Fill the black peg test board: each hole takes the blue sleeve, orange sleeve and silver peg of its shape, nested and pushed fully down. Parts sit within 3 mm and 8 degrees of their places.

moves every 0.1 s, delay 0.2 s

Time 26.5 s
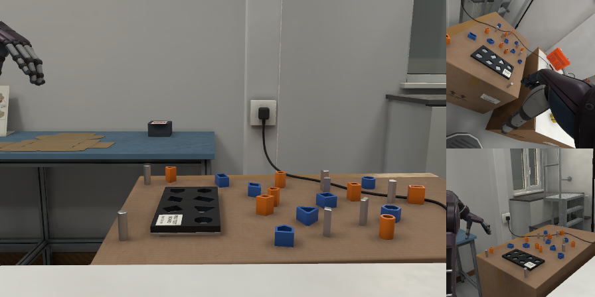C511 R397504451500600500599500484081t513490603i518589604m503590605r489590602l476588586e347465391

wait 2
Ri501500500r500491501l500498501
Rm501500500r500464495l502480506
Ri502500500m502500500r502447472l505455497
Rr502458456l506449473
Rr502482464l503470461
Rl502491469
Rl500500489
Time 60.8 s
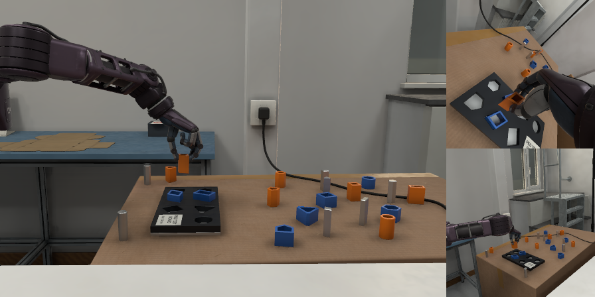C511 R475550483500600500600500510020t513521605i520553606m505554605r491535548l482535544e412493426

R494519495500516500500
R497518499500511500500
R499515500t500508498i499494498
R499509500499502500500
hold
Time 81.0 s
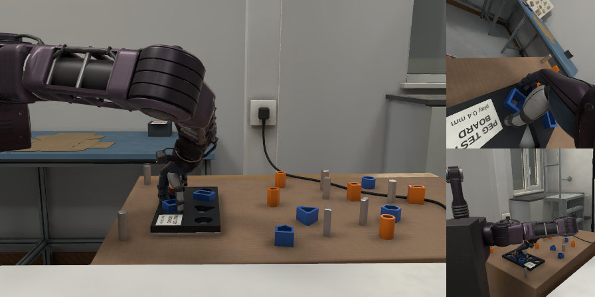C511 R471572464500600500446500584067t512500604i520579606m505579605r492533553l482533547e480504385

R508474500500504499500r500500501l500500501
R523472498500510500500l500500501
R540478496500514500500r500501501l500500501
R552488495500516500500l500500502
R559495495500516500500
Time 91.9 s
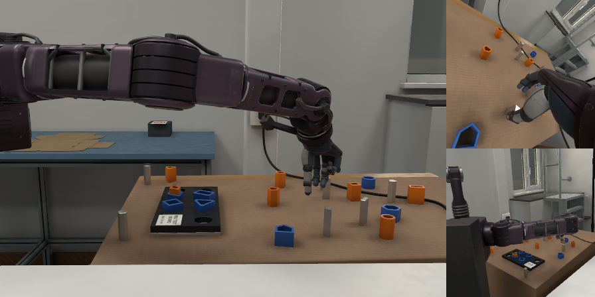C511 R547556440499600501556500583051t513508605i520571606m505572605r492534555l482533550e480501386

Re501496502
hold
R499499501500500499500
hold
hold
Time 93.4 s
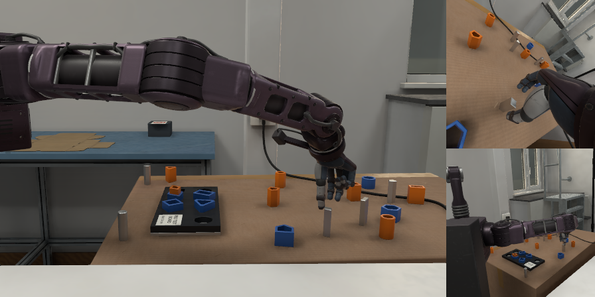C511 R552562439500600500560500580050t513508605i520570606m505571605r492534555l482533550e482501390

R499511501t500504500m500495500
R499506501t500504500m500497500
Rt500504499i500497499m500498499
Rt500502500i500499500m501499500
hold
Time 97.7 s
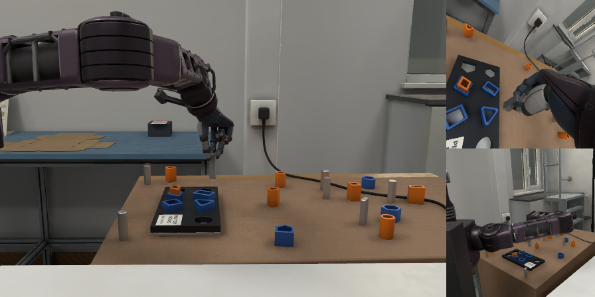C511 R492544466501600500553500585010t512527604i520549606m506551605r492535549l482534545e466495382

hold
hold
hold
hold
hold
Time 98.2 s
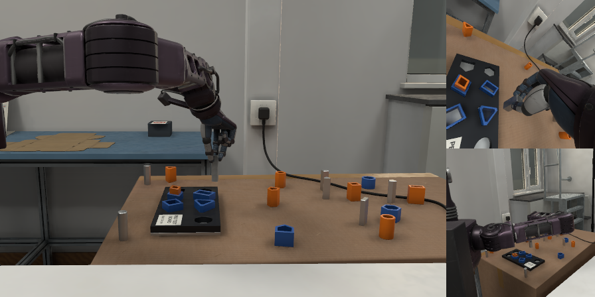C511 R495546466500600500553500585010t512527604i520549606m506551605r492535549l482534544e466495382

hold
hold
R492498505
R484496510500499500500
R472497517500498500500
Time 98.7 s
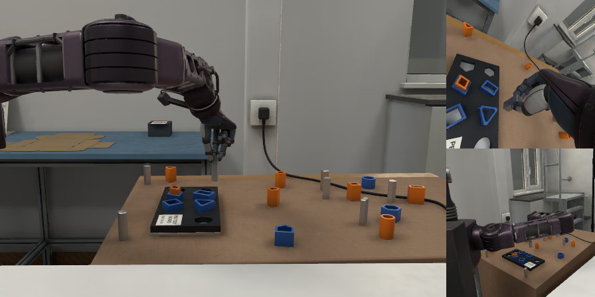C511 R494546466500600500553500585010t512527604i520549606m506551605r492535549l482534544e466495382

R464498521500498500500
R457500526500498500500
R455501527500497500500
R460508524
R470516518500498500500e508497523
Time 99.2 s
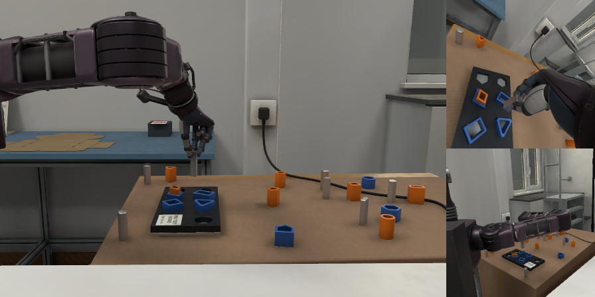C511 R481545475500600500551500586010t512527604i520549606m506551605r492535549l482534544e468494387

R482519511e506501514
R492517504
R497511501500499501500
hold
hold
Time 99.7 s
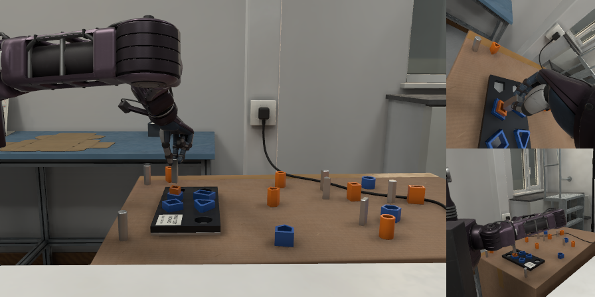C511 R470552481500600500549500587010t512527604i520549606m506551605r492535549l482534544e472493396

hold
R500500499503503499500
R500501498506505499500
R499503498506505500500
R499505499503502500500
R499507500
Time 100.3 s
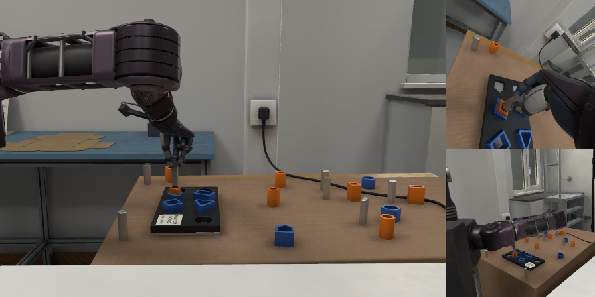C511 R471553481500600503551497586010t512527604i520549606m506551605r492535549l482534544e472495394

R499508501
R499511501
R499514500
R499517500
R499518500
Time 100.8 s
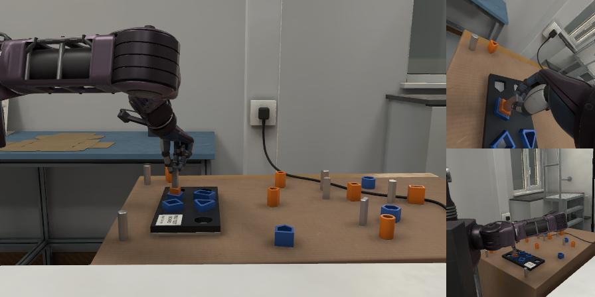C511 R471556481500600506552495585010t512527604i520549606m506551605r492535549l482534544e472497394

R499517500
R499515500
hold
R499503501
hold
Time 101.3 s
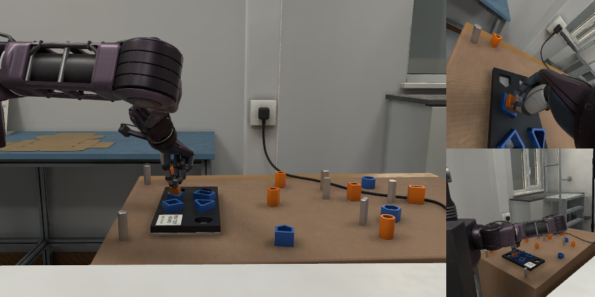C511 R471564481500600506552495585010t512527604i520549606m506551605r492535549l482534544e472501395

hold
Rt501504499i500497499m500498499
Rt501500500i500499500m500499500
Rt500498500i500502500m500502500
Rt500496500i500505500m500505500
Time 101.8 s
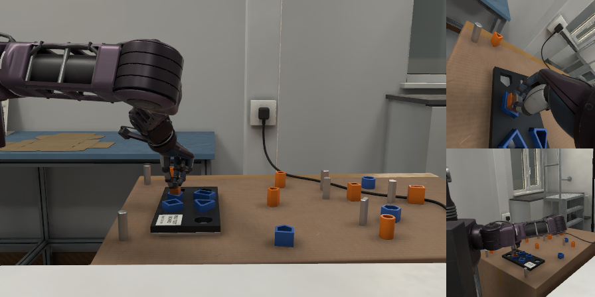C511 R471565481501600506552495585011t512526605i520549606m506551605r492535549l482534544e472501395

Rt500490500i501513499m500512500r500500502l500500501
R499500500t500481499i499519499m500519500l500500502
Rt500486499i499516499m500515500l500499503
Rt500492500m500508500r500500502l500500503
Ri500503500l500500501
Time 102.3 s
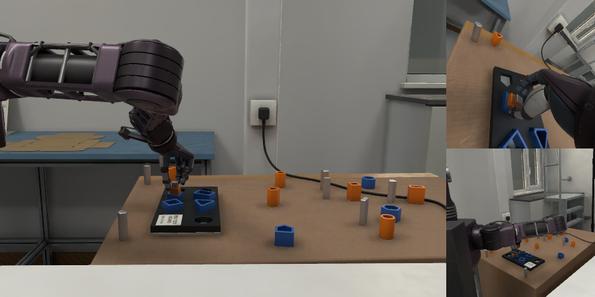C511 R471565481500600506552495585041t512512604i520566605m506566605r492535551l482534546e472501395

Rr500500502l500500501
R499494501l500500501
R499484501500501500500r500500502
R498476509500504500500l501500501
R495474523499509500500r500499502l501499502e508485526
R492480540499512500500l500500501e511486552
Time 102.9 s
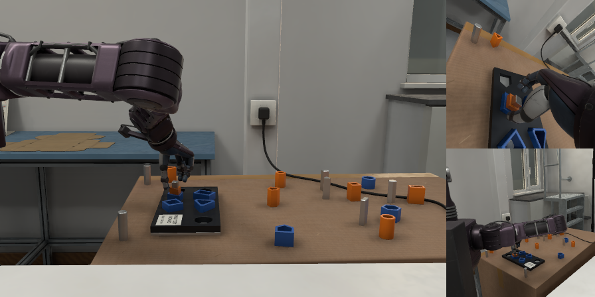C511 R471563481501600506552495585051t512508605i520571605m506571605r492535553l481534548e472500395

R491490552498514500500l500499501e511490567
R490497558498515500500e506495574
R489499560499515500500e499497578
R488500560499515500500e492495576
R488500559499515500500e483484576
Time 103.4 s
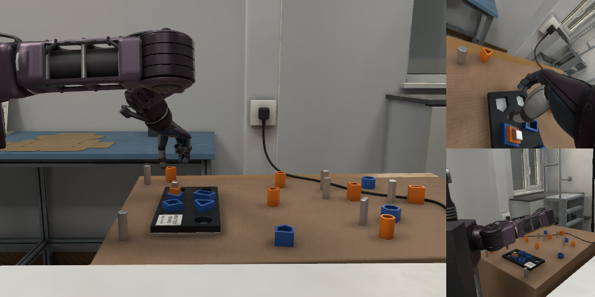C511 R468555498501600503567497574051t512508605i520571605m506571605r492534555l482533550e476495418

R488499560499515500500e474477577
R489500560499515500500e468480572
R490505554499514500500e468496562
R492516543499513500500
R494523529500511500500
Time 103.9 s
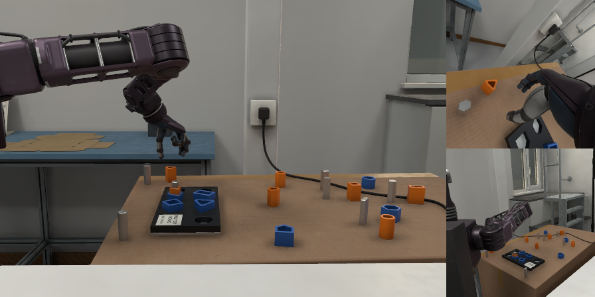C511 R464556527501600501583499555051t512508605i520571605m506571605r492534555l482532550e468488454

R497524515500507500500
R499518504500504499500
hold
R499503499
hold
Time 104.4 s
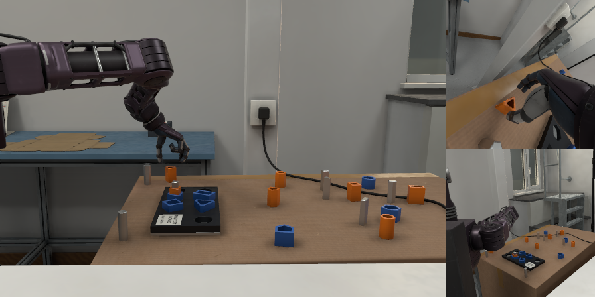C511 R462564540500600499591500542051t512508605i520571605m506571605r492534555l482532550e459495469

hold
hold
hold
R499499499
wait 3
R499505499t500505500i500495500m500495500
R499511499501500501500
R499514500i500495500m500495500
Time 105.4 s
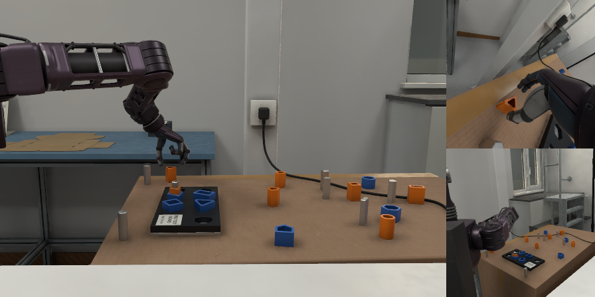C511 R462565539501600499591500542051t512508605i520571605m506571605r492534555l482532550e459496469

R499511500t500504500i500495500m500495500
R498507500t500504500i500495500m500495500
Rt500504500i500495500m500495500
Rt500504500i500495500m500495500
R499499500t500505500i500495500m500495500
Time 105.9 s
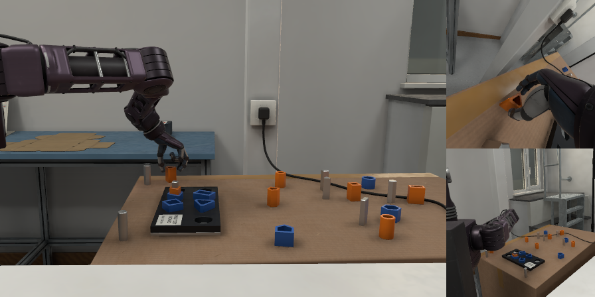C511 R462570539500600500591500541036t512514605i520563605m506563605r492534555l482532550e459499469

Rt500505500i500495500m500495500
Rt500505500i500495500m500495500
Rt500501500i500495500m500495500
Ri500500499m500494500
Ri500501500m500494500
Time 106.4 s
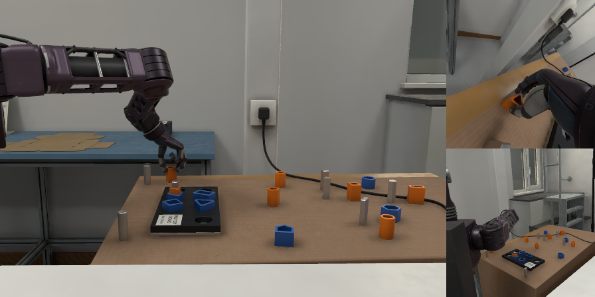C511 R462570539500600500591500542023t512520605i520556606m506555605r492534555l482532550e459499469

Rm500493499
Rm500493499
Rt500508499i500497499m500498499
Rt501513497i499494498m499499498r500500498l501500498
Rt501513497i499493498m499499498
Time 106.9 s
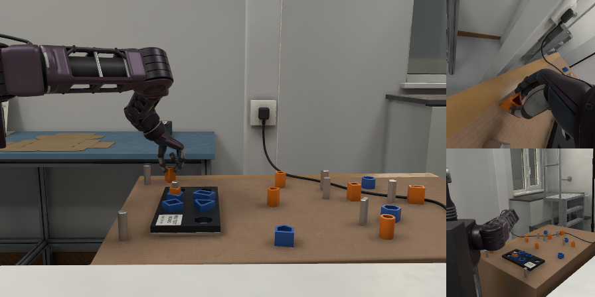C511 R462570539500600500591500542021t512518605i520557606m506548606r492534555l482532550e459499469

R499494500t501509498i499494498r500500497l501500498
R499483499t501506499i499495499m500499500l500500498e501487498
R501470495r500500498l500500498e504477493
R503459487i499494499r500500498e506464487
R508459475500501500500i499493498r500501498l500501499e511460476
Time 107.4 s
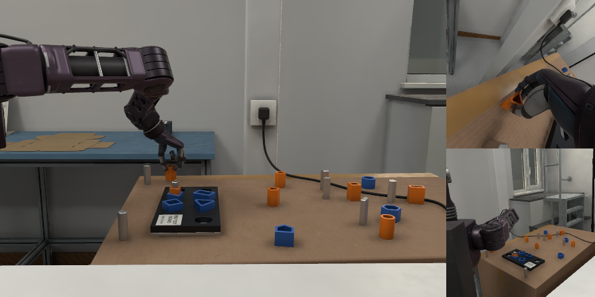C511 R462568539500600500591500542019t512521605i520558605m505549605r492534553l483533548e460498469

R514467461e516464465
R519480450499502500500
R521491444t502508498r500501499l500501499
R522498442t502509498
R522500441499501500500r499501498l500501498
